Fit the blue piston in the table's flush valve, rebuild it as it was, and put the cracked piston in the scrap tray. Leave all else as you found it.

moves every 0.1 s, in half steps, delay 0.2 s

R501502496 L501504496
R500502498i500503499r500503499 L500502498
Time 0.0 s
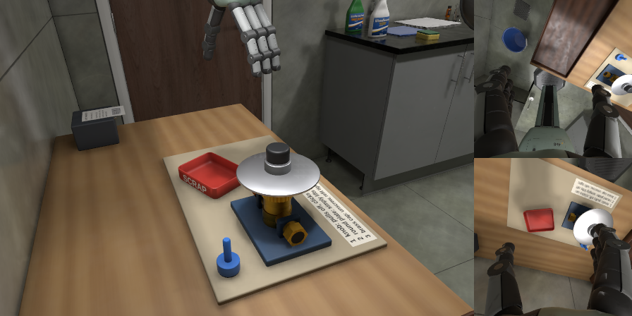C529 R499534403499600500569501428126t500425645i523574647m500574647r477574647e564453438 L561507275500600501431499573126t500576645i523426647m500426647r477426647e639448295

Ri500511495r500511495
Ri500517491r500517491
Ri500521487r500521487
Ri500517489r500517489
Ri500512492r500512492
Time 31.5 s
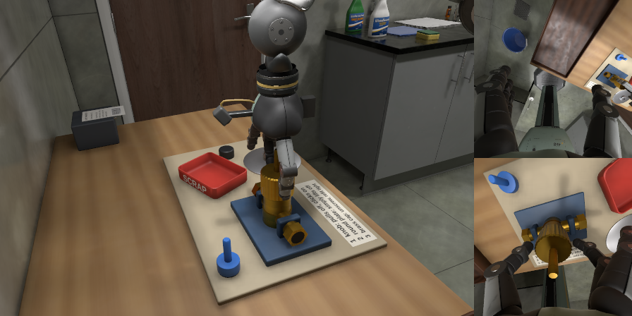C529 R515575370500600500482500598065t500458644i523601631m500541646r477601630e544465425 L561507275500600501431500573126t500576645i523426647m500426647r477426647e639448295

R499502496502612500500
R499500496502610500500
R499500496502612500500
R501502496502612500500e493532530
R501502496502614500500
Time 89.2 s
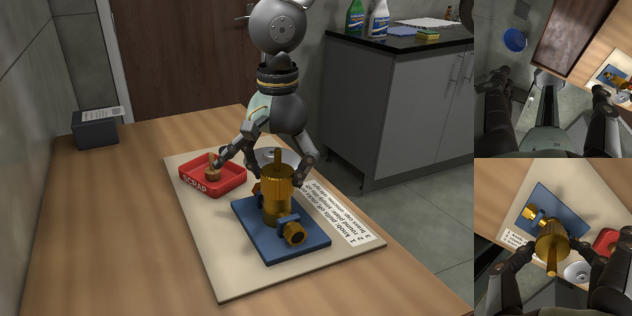C529 R514575370500600500411500545050t500465645i523600631m500532646r477600632e547460421 L561507275500600501431500573126t500576645i523426647m500426647r477426647e639448295

R499502496502612500500i500493505r500494504
R499500496500612500500i500493505r500495503
R499500496500612502500i500494504r500494504
R499500496502612500500i500495503r500493504e491532532
R499500496502610500500
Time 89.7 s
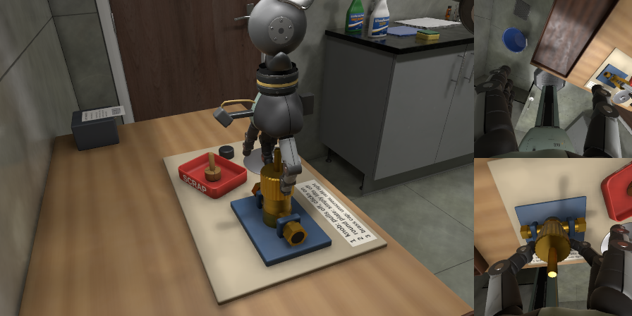C529 R515575370500600500480500598048t500466644i523591639m500532646r477590639e545464425 L561507275500600501431500573126t500576645i523426647m500426647r477426647e639448295

R499500496502612500500
R499500496502610500500i500497502m500459483r500496502
R497500496500610500500
R497500496500614500500
R499500496502612500500t500527492i500499500r500497501
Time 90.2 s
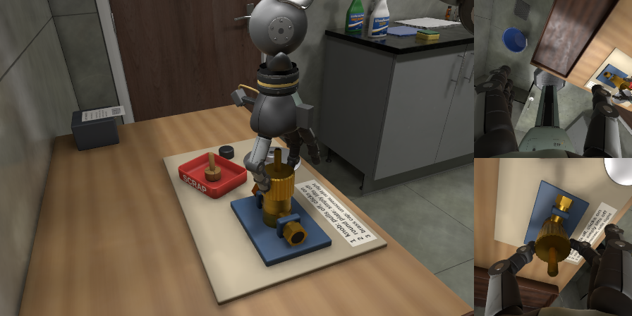C529 R515575370500600500574500567048t500466644i523585642m500532646r477583643e542470428 L561507275500600501431500573126t500576645i523426647m500426647r477426647e639448295

R497500496502612500500i500501499
R498500498502612500500
R500500498502612500500i500498501r500498501
R500500498502612500500
R498500498502612500500
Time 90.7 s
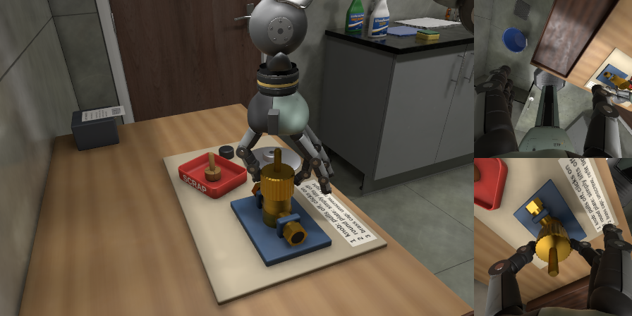C529 R515575370500600500595500469048t500466644i523584643m500532647r477579645e541474430 L561507275500600501431500573126t500576645i523426647m500426647r477426647e639448295

R498500498502612500500e496528525
R500500498502612500500
R500500498500610500500e505506515
R500500498502610502500
R500500498502612502500
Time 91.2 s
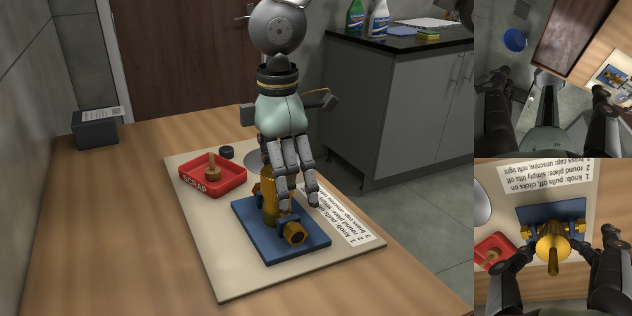C529 R515575370500600500521500402048t500466644i523582644m500532647r477577645e539478432 L561507275500600501431500573126t500576645i523426647m500426647r477426647e639448295

R500500498502612500500t500524493i500499500m500462485
R500500498500612500500t500511498m500482496e503514518
R500500498502610500500t500499500i500501500m500500501
R500500498502578500500i500501500m500501500
R499500496500534500500
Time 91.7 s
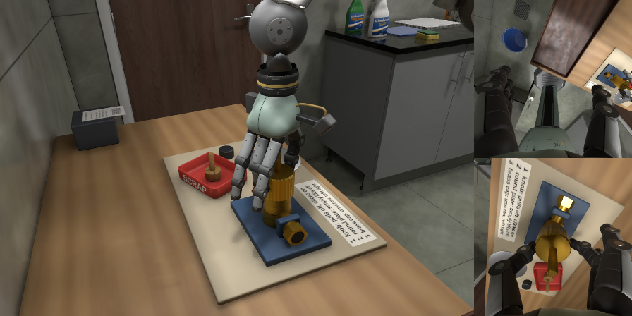C529 R515575370500600500426500432049t500466644i523580644m500532647r477577645e539478432 L561507275500600501431500573126t500576645i523426647m500426647r477426647e639448295

R499502496500508500500t500499500m500500499
Rt500499500m500501500
R499500496t500495500i500504498m500505500r500505498
R499500496500498500500t500492500i500511493m500507500r500514492
R499502496500466500500t500494500i500515490m500505499r500519489
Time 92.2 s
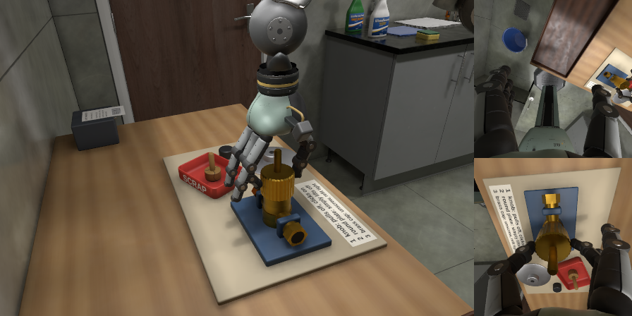C529 R515575370500600500407500463054t500464645i523582644m500535647r477577645e539479432 L561507275500600501431500573126t500576645i523426647m500426647r477426647e639448295

R499502496500422500500t500497500i500513491r500517489
R499502496500396500500i500510492m500500499r500512491
R499502496500390500500i500507494m500499500r500506495
R499500496500388500500
R499500496500388500500i500503498m500500501r500504496
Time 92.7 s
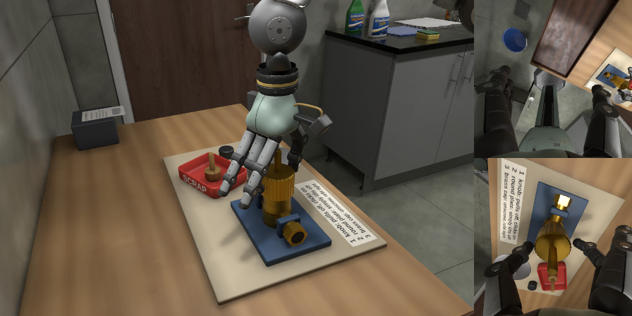C529 R515575370500600500435500424065t500458645i523598633m500541646r477598633e540477431 L561507275500600501431500573126t500576645i523426647m500426647r477426647e639448295

R501502496500388500500i500504496r500503497
R501502496500388500500r500503497e506500513
R499502496500388500500
R497502496500388500500
R499500496498390500500
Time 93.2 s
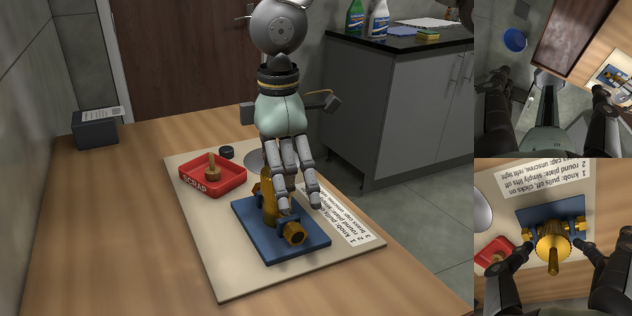C529 R515575370500600500533500406065t500458645i523601630m500541647r477599632e541473429 L561507275500600501431500573126t500576645i523426647m500426647r477426647e639448295

R501500496498390500500r500504496
R499502496500388500500
R499502496500388500500
R499502496500388500500
R499502496500388500500
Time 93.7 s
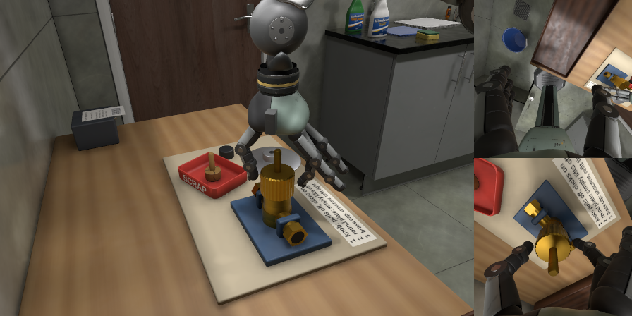C529 R515575370500600500598500481065t500458645i523602629m500541647r477600631e543469427 L561507275500600501431500573126t500576645i523426647m500426647r477426647e639448295

R499500496500390500500
R499500496500390500500
R502502498500390500500
R502502498498388500500
R499502496498388500500e504500513
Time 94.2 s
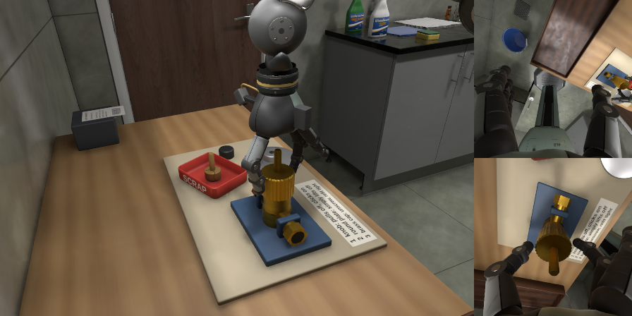C529 R514575370500600500566500575065t500458645i523602629m500541647r477600631e545463423 L561507275500600501431500573126t500576645i523426647m500426647r477426647e639448295

R497500496500390500500t500501501r500503498e500506514
R497502496500392500500t500504501m500496500
R499502496500388500500t500505500m500495499e501506516
R501500496500388500500t500505500m500495500
R502502498500390500500t500505500m500495500
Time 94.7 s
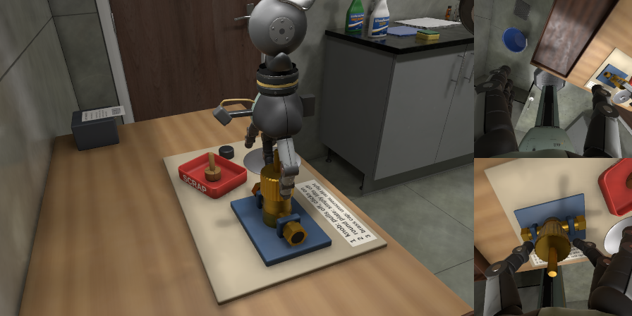C529 R514575370500600500468500595064t500459645i523602629m500540647r477602630e546461421 L561507275500600501431500573126t500576645i523426647m500426647r477426647e639448295

R500502498500420500500t500505500m500495500
R499500496500468500500t500505500m500495500
Rt500502499
Rt500513497i500497503m500480495r500496503
R499502496500502500500t500523494i500495504m500466489r500494505
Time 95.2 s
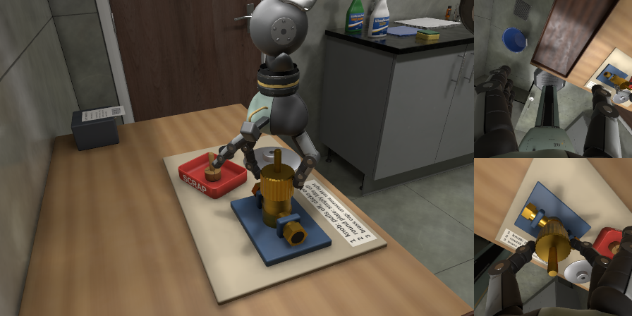C529 R515575370500600501411499545053t500464645i523602629m500535647r477603629e547459420 L562507275500600501431500573126t500576645i523426647m500426647r477426647e639448295

R499502496500534500500t500528491i500494505m500460484r500494505
R499500496500578500500i500494505m500462485r500494505
R499500496500602500500t500529491i500494505m500460484r500494505e488532537
R499500496500610500500i500493505r500493505
R499500496502612500500i500493504r500493504
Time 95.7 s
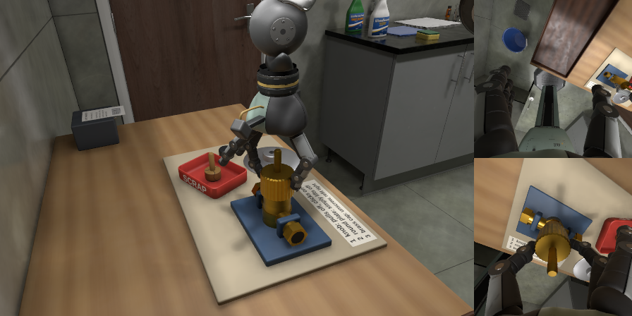C529 R515575370500600500427500568049t500465645i523597634m500532646r477596634e547460421 L561507275500600501431500573126t500576645i523426647m500426647r477426647e639448295

R499500496502614500500i500493504r500493504
R499500496500612500500i500493504r500493504
R499500496500610500500i500493504r500493504
R497500496502612500500i500493504r500493504
R497500496502612500500i500493503
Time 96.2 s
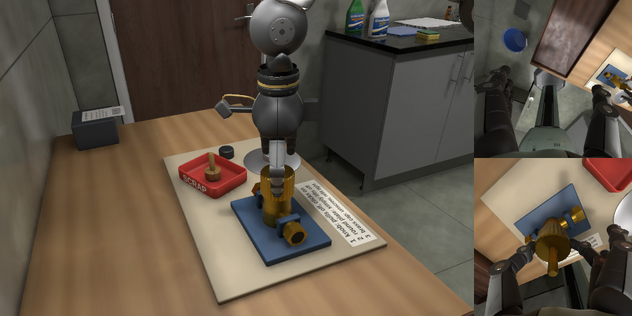C529 R515575370500600500521500598049t500466645i523587640m500532646r477586641e544466426 L561507275500600501431500573126t500576645i523426647m500426647r477426647e639448295

R500500498502612500500
R500500498502612500500
R500500498502612500500
R500500498502614500500
R500500498502610500500
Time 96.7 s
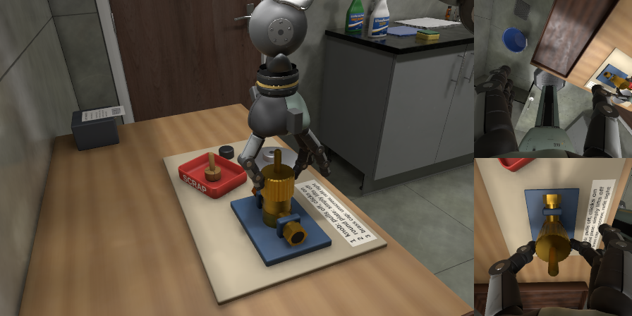C529 R515575370500600500595500531049t500466645i523578644m500532646r477580645e542471428 L561507275500600501431500573126t500576645i523426647m500426647r477426647e639448295

R500500498502610500500
R500500498502610500500
R500500498500612500500
R500500498500612500500e498528527
R500500498502612500500
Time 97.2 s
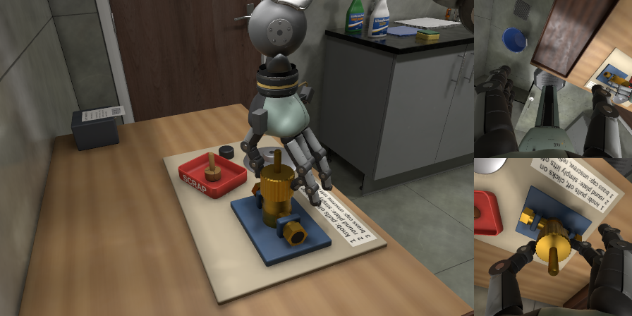C529 R515576370500600500574500433049t500466645i523578644m500533646r477579645e540475430 L561507275500600501431500573126t500576645i523426647m500426647r477426647e639448295

R500500498502610500500
R499500496502610500500e503508516
R499500496502612500500
R499500496502612500500t500525493i500500501m500462486r500499500
R499500496502612500500t500511498m500482496
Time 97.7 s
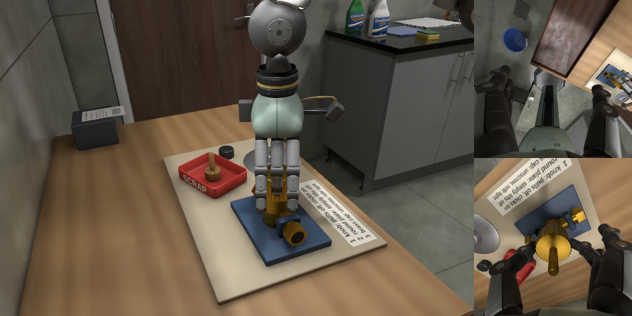C529 R515576370500600500480500402049t500466645i523578644m500533646r477579645e539478432 L561507275500600501431500573126t500576645i523426647m500426647r477426647e639448295

R499500496502612502500t500499500i500499500m500500501r500501500
R500500498502578502500i500499500m500501500r500501500
R500500498500532500500
Rt500500499m500501500
Rt500499500i500504498m500501500r500503499
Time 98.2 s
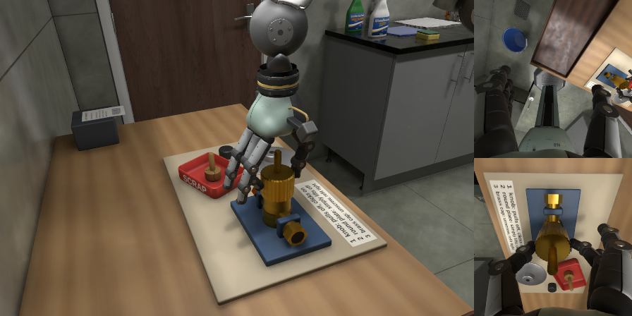C529 R515576370500600500409500460053t500464645i523577645m500534647r477580645e539479432 L561507275500600501431500573126t500576645i523426647m500426647r477426647e639448295

Rt500495500i500508496m500505500r500506497
R499502496502492500500t500493500i500516491m500506499r500511493
R499502496500454500500t500494500i500516490m500505500r500510493
R499502496500412500500t500497500i500515490m500502500r500511493
R501502496500394500500i500511492r500513491
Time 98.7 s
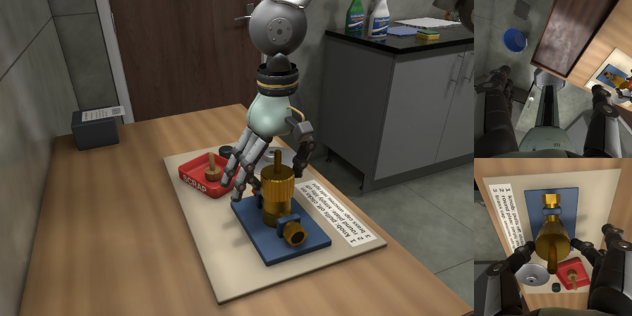C529 R515575370500600500408500460060t500460645i523585641m500538647r477585642e539479432 L561507275500600501431500573126t500576645i523426647m500426647r477426647e639448295

R499500496500390500500r500510492
R499500496500388500500i500504497
R499502496500388500500r500504497
R499502496500388500500
R499500496500390498500e506502513
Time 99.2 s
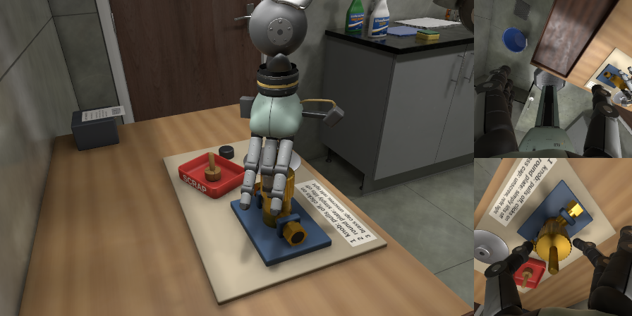C529 R515575370500600500477500403065t500458645i523601630m500540647r477599632e540476431 L561507275500600501431500573126t500576645i523426647m500426647r477426647e639448295

R499500496500388498500
R499502496498388500500
R499502496498390500500
R499502496500390500500
R499500496500390500500
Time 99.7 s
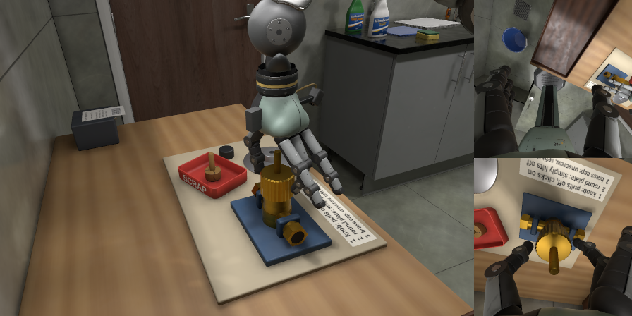C529 R515575370500600500573500432065t500458645i523602629m500540647r477603629e541473429 L561507275500600501431500573126t500576645i523426647m500426647r477426647e639448295

R499500496500386500500
R499502496498388500500
R499502496498390500500t500502500m500498500
R501502496500390500500t500505500m500495500
R501502496500390500500
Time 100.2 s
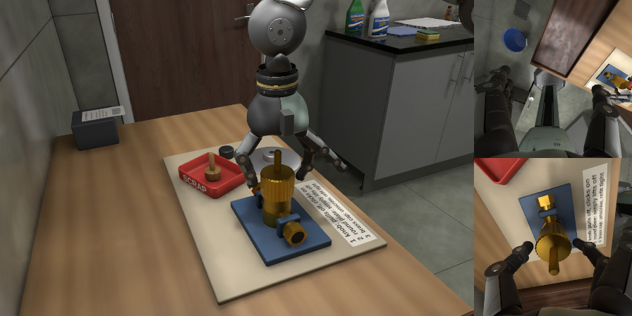C529 R514575370500600500596500529065t500458645i523602629m500540647r477603629e543468426 L561507275500600501431500573126t500576645i523426647m500426647r477426647e639448295

R499502496498390500500t500505500m500495500
R500500498498398500500t500505500m500495500
R500500498500434500500t500505500m500495500
R499502496500482500500t500501500m500499500
R499502496500542500500t500509499i500498502m500485497r500497502
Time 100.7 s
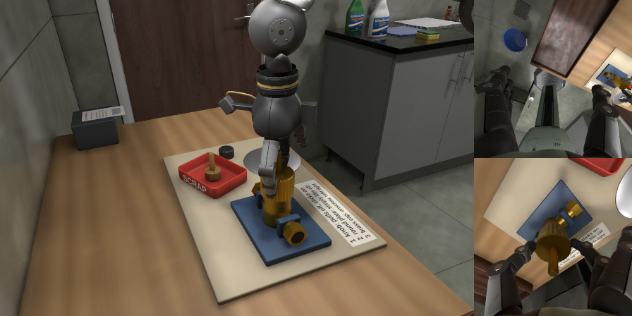C529 R515575370500600500526500597055t500463645i523602629m500535647r477603629e546463423 L561507275500600501431500573126t500576645i523426647m500426647r477426647e639448295

R499502496502588500500t500519495i500494505m500470490r500494505
R499502496502608500500t500528492m500459484r500494505
R499502496502612502500i500494505m500461484r500494505
R499502496502614500500t500528491i500494505m500459483r500494505
R499500496502614500500i500494505r500493505
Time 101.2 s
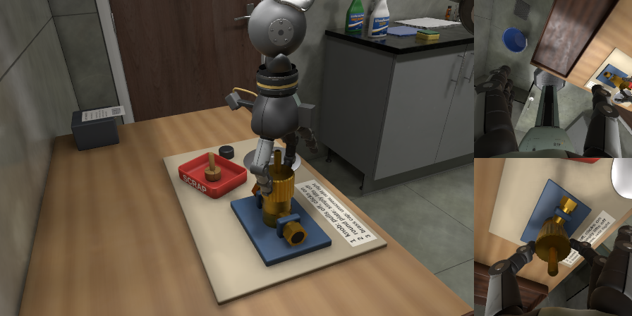C529 R515576370500600500563500577049t500465645i523598633m500532646r477598632e544465425 L561507275500600501431500573126t500576645i523426647m500426647r477426647e639448295

R499500496502612500500i500493505r500493504
R499500496500610500500i500496503r500493504
R499500496500612500500r500493504
R499500496502610500500t500527492i500498501r500493504
R499500496502612500500i500499501r500493504
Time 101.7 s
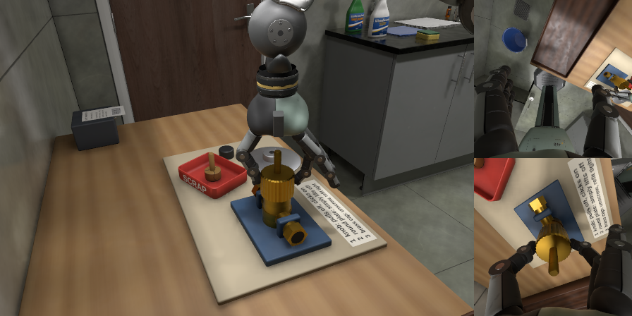C529 R515576370500600500598500483049t500466644i523590639m500533646r477588639e542470428 L561507275500600501431500573126t500576645i523426647m500426647r477426647e639448295

R499500496502610500500r500493504
R499500496502604500500i500498501
R499500496502596500500i500499501
R499500496500588502500
R500500498500584502500i500499501
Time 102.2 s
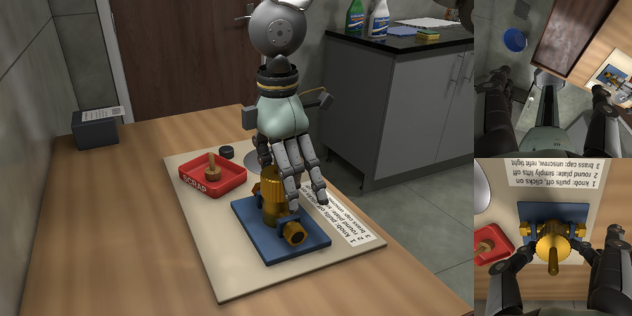C529 R515576370500600500537500407049t500466644i523588640m500532646r477579645e540474430 L561507275500600501431500573126t500576645i523426647m500426647r477426647e639448295

R500500498502582500500i500500499
R500502498502582500500
R499502496502584500500
R505502495500582498500
R503502495500578500500
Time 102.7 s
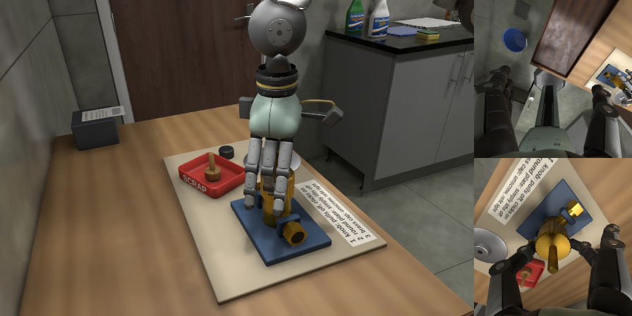C529 R514576370499600500462500408048t500466645i523585642m500532646r477578645e540477431 L561507275500600501431500573126t500576645i523426647m500426647r477426647e639448295

R503502495500570500500
R507502491500544498500
R503502493502520500500
hold
hold
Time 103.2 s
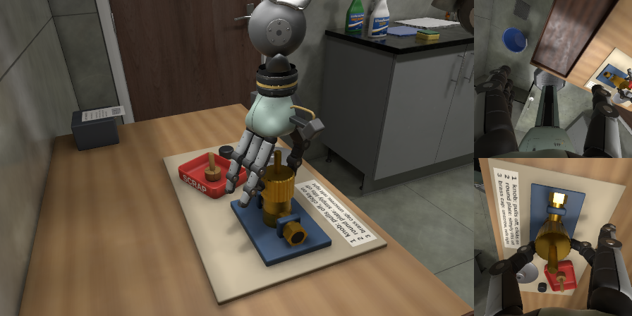C529 R514576370500600500417500444048t500466645i523583644m500533646r477578645e539479432 L561507275500600501431500573126t500576645i523426647m500426647r477426647e639448295

R501500494t500520494i500505497m500468489
R501498494t500507499i500502499m500488498
Rt500499500i500500501m500500501
Ri500499501m500501500
Rt500499500
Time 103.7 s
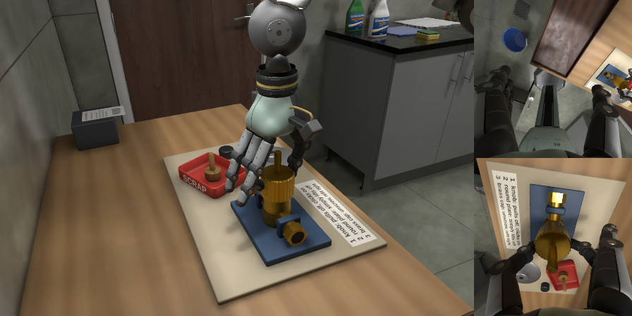C529 R514576370500600500416500446049t500466645i523585643m500533646r477578645e539479432 L561507275500600501431500573126t500576645i523426647m500426647r477426647e639448295

R501498494m500500499
R499490494t500497500i500503498m500502500r500505498
R499480496t500493500i500509495m500506500r500511494
R499470496t500490500i500513491m500508500r500514492e515484516
R500462498500496500500t500499500i500513491m500499500r500512492e525468514
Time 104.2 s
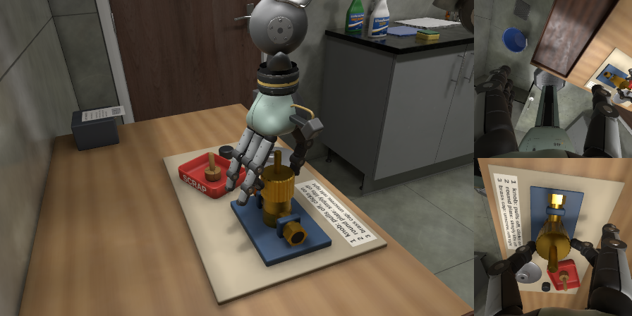C529 R515574370500600500415500447055t500463645i523584643m500536647r477579645e539478432 L561507275500600501431500573126t500576645i523426647m500426647r477426647e639448295

R500454512500484500500t500503500m500496500r500511492e536460522
R501452532500472500500t500505500i500507494r500510492e543468539
R502466560500468500500t500504500i500505495m500497500r500509493e550478558
R504486583500466500500i500504496e553496574
R503502591502466498500e554498570
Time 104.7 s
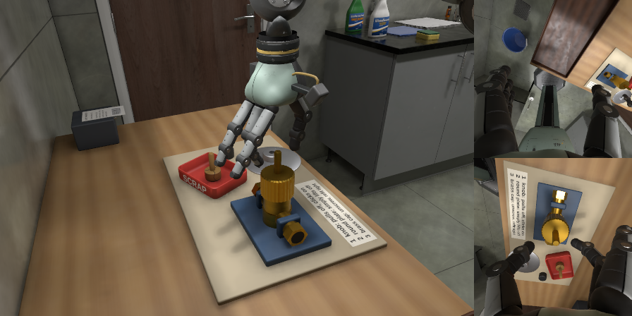C529 R515563373500600500421500438059t500460645i523598633m500537647r477596634e546468434 L561507274500600501431500573126t500576645i523426647m500426647r477426647e639448295

R503514593502466498500e553502564
R503520591502466500500e553508564
R503526589502466502500e550508556
R503532591502466500500
R502538587502466500500
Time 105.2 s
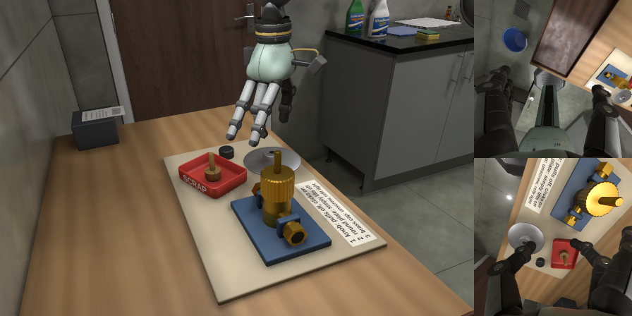C529 R516563399500600499444500417056t500462645i523602629m500536647r477602629e560467450 L561507275500600501431500573126t500576645i523426647m500426647r477426647e639448295

R503552581502466500500
R504562570502466500500
R503568554500466500500
R502568534500468502500
R501558516502468502500
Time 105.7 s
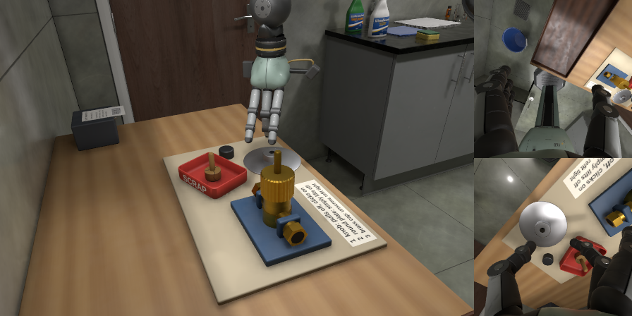C529 R517576422501600500474500404056t500462645i523602629m500536647r477602629e569468459 L562507275500600501431500573126t500576645i523426647m500426647r477426647e639448295

R501544504502468500500
R500522498500480500500
R499506496
hold
hold
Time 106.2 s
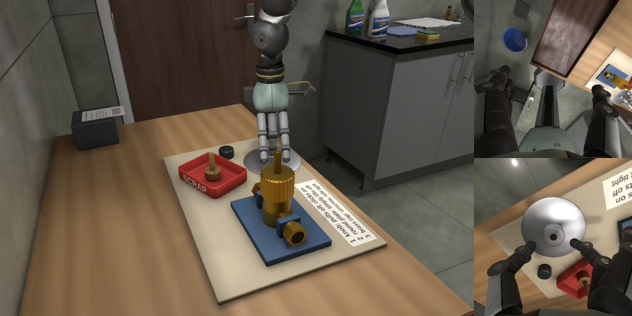C529 R517589428500600500501500400056t500462645i523602629m500536647r477602629e566472460 L561507275500600501431500573126t500576645i523426647m500426647r477426647e639448294

R501512496
R503522493t500502500m500498500
R503526495t500505500m500495500
R503526495m500495500
R503520495t500505500m500495500
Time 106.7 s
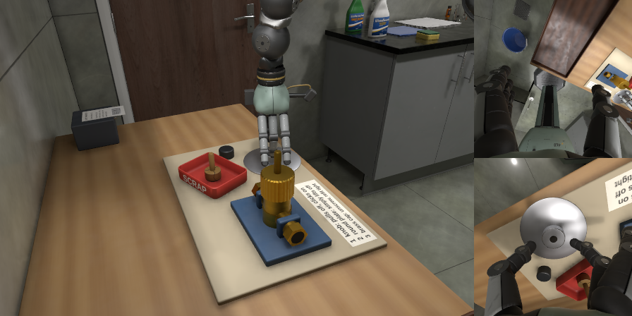C529 R517591428500600500501500400055t500463645i523602629m500536647r477602629e565474460 L562507275500600501431500573126t500576645i523426647m500426647r477426647e639448295

R501512496t500505500m500495500
Rt500505500m500495500
Rt500505500m500494500
Rt500505500m500499500
Rt500509498i500498502m500485496r500499501
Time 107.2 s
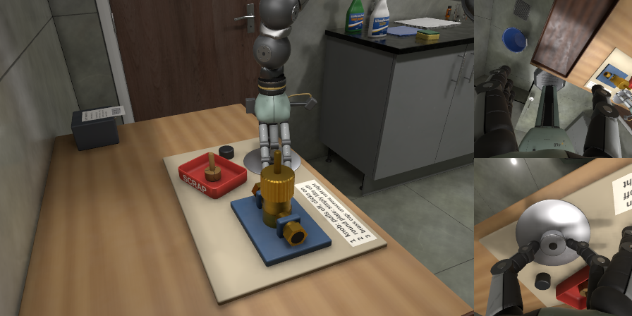C529 R517595428500600500501500400042t500469645i523602629m500529647r477602629e564476460 L561507275500600501431500573126t500576645i523426647m500426647r477426647e639448295

Rt500519494i500496503m500470489r500496503
Rt500526490i500494505m500459481r500493506
R499492496i500494505
R499478496500502500500t500527490i500494505m500460481r500494505
R501456494500512500500i500493505r500493505
R500434488502524500500t500527490i500493504r500494504
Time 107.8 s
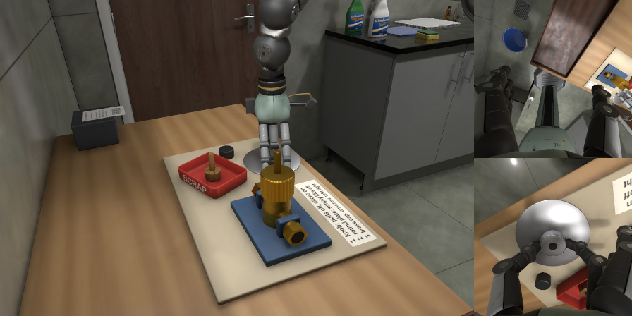C529 R517595428500600500501500400037t500472645i523597633m500527647r477597634e564475460 L561507275500600501431500573126t500576645i523426647m500426647r477426647e639448295

R498412476502528500500i500493504r500496503
R498402462500530500500i500493504r500495503
R497404444500530500500i500494504e518468487
R494412428500530498500i500494503r500498501e501474480
R494426416500530498500i500494503r500497501e484484474
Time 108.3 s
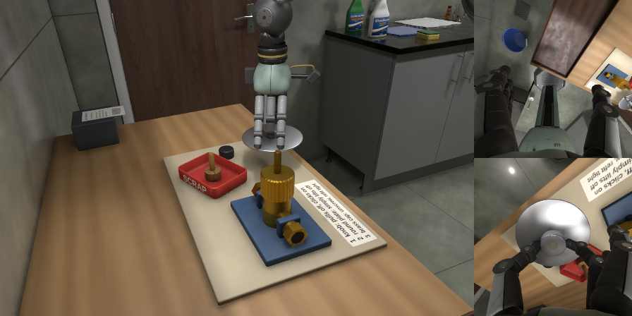C529 R517576424499600500481500402037t500472645i523587640m500527647r477590640e571468460 L562507275500600501431500573126t500576645i523426647m500426647r477426647e639448295

R494436404500530500500i500494503r500497502e475488470
R495450397500528500500e465490463
R494458393500530500500r500496502e462488456
R494466392500530500500r500499500e463486447
R494472390500530500500e466486443
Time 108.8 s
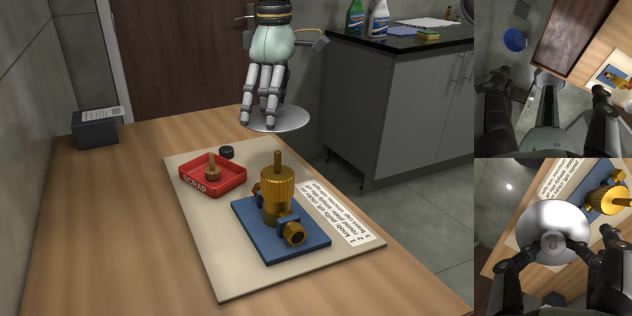C529 R516556401500600500454500411037t500472645i523579645m500527647r477584643e565461450 L561507275500600501431500573126t500576645i523426647m500426647r477426647e639448295

R495486395498530500500r500499500e466492443
R494504404498530500500r500497501
R495522436498530500500
R497532468498528500500r500496501
R498522488498516500500
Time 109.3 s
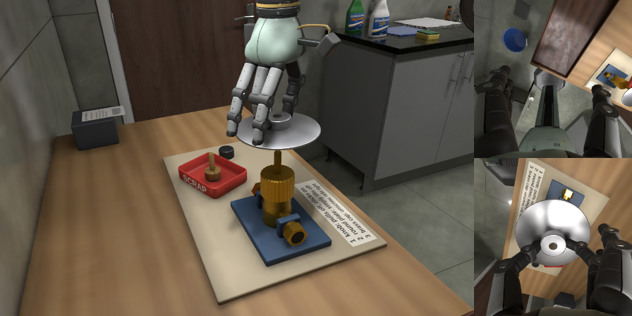C529 R515551373500600501431501427037t500472645i523578645m500527647r477581644e555456430 L561507275500600501431500573126t500576645i523426647m500426647r477426647e639448295

hold
hold
hold
R501502496
R499506496
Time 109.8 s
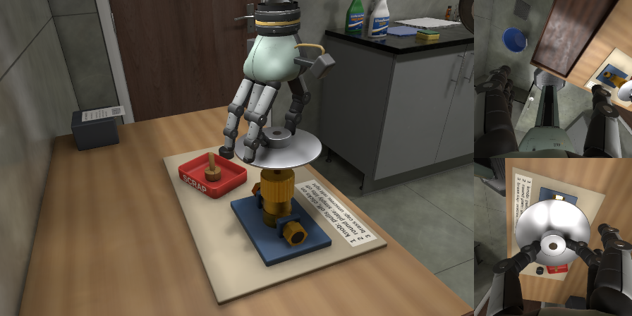C529 R515555370500600500423500436037t500472645i523578645m500527647r477577645e551458428 L561507275500600501431500573126t500576645i523426647m500426647r477426647e639448295

R499508496
R499510496
R501510496
R501510496
R499510496
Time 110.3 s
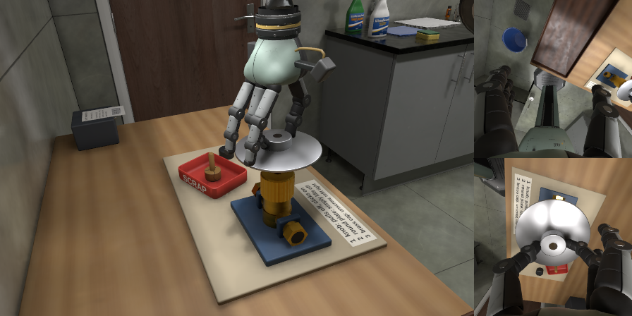C529 R515556370500600500423500436037t500472645i523578645m500527647r477577645e551459428 L561507275500600501431500573126t500576645i523426647m500426647r477426647e639448295

R499512496
R500512498
R500512498
R499510496
R499510496
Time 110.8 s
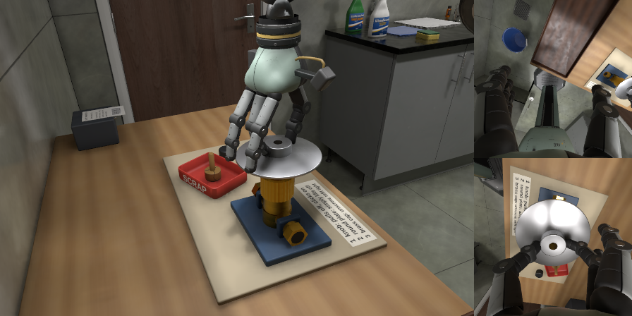C529 R515559370500600500423500436037t500472645i523578645m500527647r477577645e550460428 L561507275500600501431500573126t500576645i523426647m500426647r477426647e639448295

R499510496
R501512496
R501512496
R499510496
R499510496
